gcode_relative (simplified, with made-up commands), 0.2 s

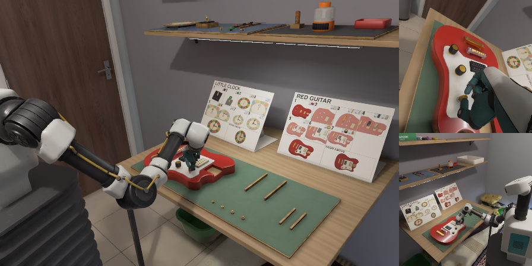R 531 -309 854, 0 -1 -100, 71 71 0, 2, tips 18 35 107, 18 60 108, 6 44 74, -10 40 66, -22 39 59. Base. Camera -417 -850 1504, 81 42 -41, 42 -90 -8

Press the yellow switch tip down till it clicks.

G91 G1 X0.0 Y0.0 Z0.0 A0.0 B0.0 C0.0 S0.0
M100 (thumb) 0.0 -2.9 0.1
M100 (index) 1.0 -4.6 -0.1
